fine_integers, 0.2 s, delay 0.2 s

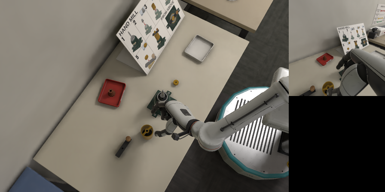R 642 394 969, 51 28 -81, 50 -87 1, 49, tips 21 18 176, 22 115 178, 9 62 105, -14 57 93, -30 56 84. Camera 539 695 2119, 16 -32 -94, -93 -36 -3
64187,39447,96899,-27619,-7359,-8881,4942,2135,1774,17621,2158,11509,17781,870,6183,10509,-1401,5694,9342,-3008,5565,8436

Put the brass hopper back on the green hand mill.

64121,40333,90418,-27515,-7370,-8928,4914,2135,1786,17623,2175,11501,17769,874,6190,10502,-1406,5684,9335,-3042,5578,8405
